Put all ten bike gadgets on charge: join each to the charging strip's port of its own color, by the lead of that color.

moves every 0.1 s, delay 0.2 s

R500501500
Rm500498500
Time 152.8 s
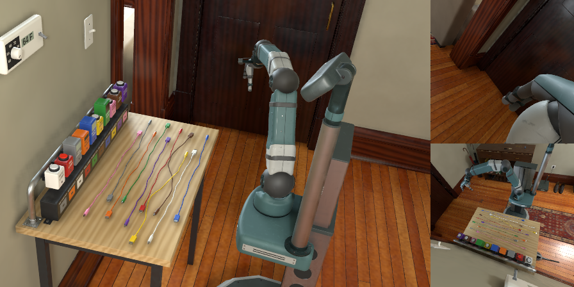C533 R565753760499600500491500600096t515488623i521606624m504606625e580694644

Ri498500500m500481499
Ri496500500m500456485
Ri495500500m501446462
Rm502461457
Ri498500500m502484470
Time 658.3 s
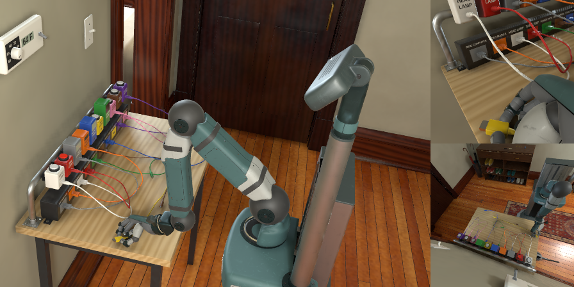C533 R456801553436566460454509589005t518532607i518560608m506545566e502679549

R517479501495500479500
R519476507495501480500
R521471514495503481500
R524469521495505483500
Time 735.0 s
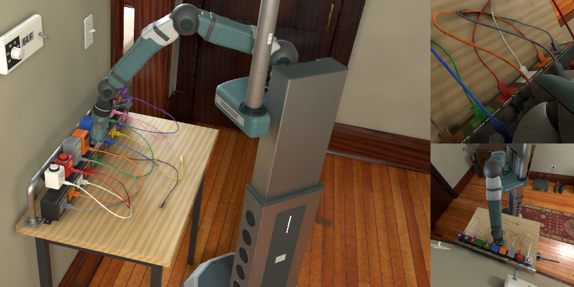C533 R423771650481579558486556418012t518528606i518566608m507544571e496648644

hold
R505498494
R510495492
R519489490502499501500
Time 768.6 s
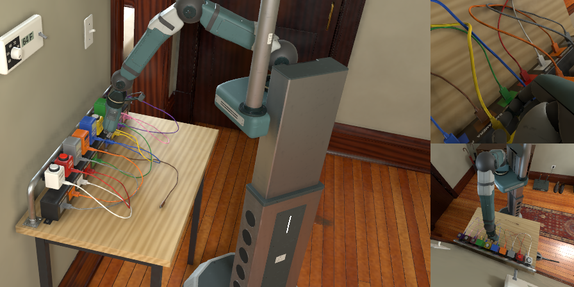C533 R430770665480577560481557420000t517535606i519556608m507545563e498641652

R495504496
R494505496
R494504495
R496504494
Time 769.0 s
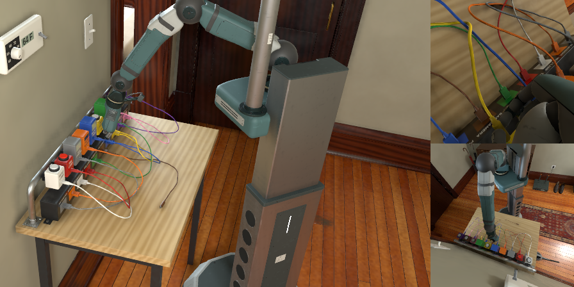C533 R429770665480577560481557420001t518535606i519556608m507545563e498642652

R497504494
R497503494
R496501494
hold
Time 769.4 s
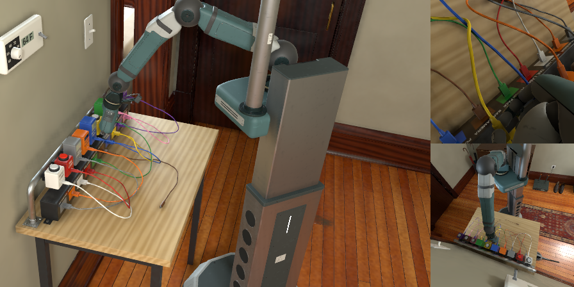C533 R427772666480577560481557420001t518535606i519556608m507545563e497644652

Rt500507497i502493496
Rt500508496i502492495
Rt500509495i502490494
Rt499511495
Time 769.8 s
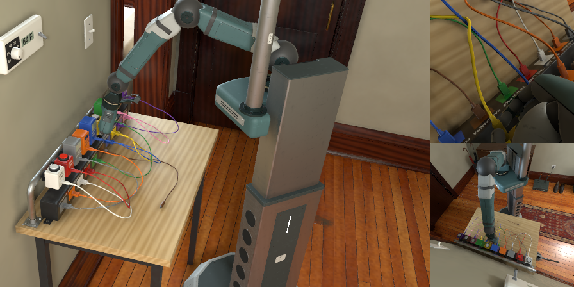C533 R427772666480577560481557420000t519535606i519556608m507545563e497645652

Rt499512494i501489493
Ri501488492
hold
hold
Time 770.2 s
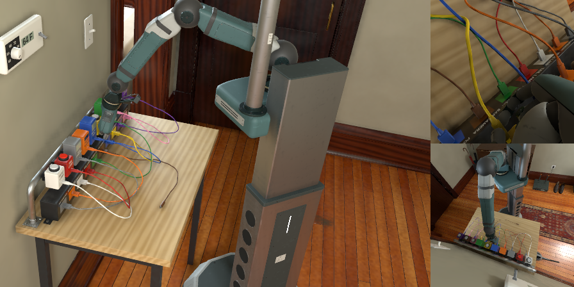C533 R426772666480577560481557420000t519535606i520555608m507545563e497645652

hold
R499499496
R498500497501501501500
hold
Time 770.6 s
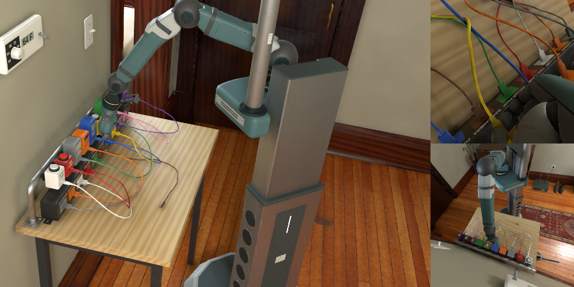C533 R427772666480577560481557420000t518535606i519555608m507545563e497645652

R498499495
hold
hold
hold
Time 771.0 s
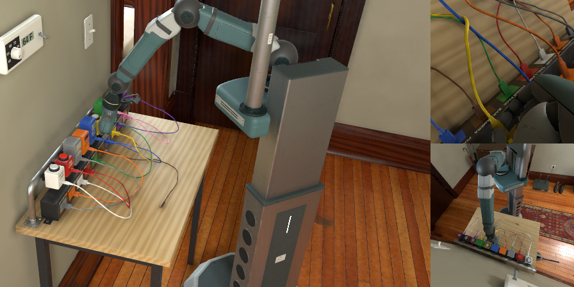C533 R426773666480577560481557420000t518535606i519555608m507545563e497645652

hold
hold
hold
R495499495t501514492i504485489
R492499496t502521487i505479483
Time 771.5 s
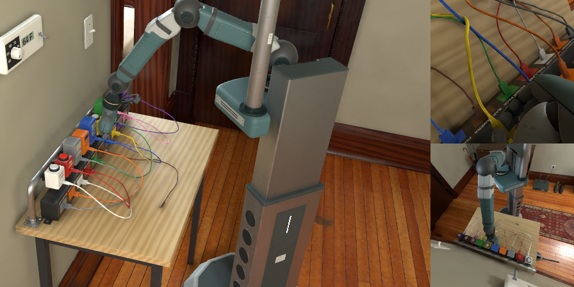C533 R426772666480577560481557420000t518535606i519556608m507545563e497645652

R490499496t502523486i505478482
R489498496t502523486i506477481
R491497495
R492497495
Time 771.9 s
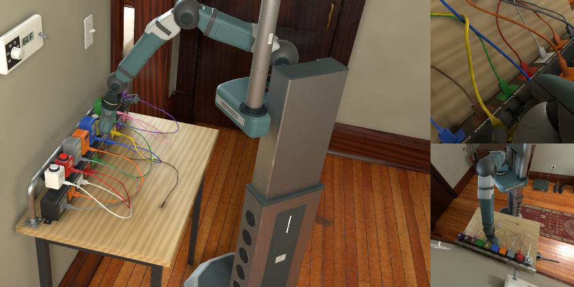C533 R425773667480577560481557420000t519536606i519556608m507545563e496647653

Rt502523484i505477482
hold
hold
R495497495
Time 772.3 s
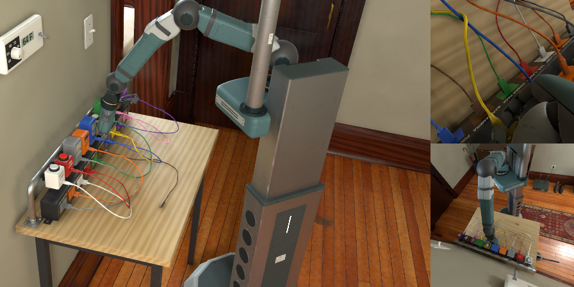C533 R425773667480577560481557420000t520537606i519556608m507545563e496647653

R498497494
R500497493
R502498493
hold
hold
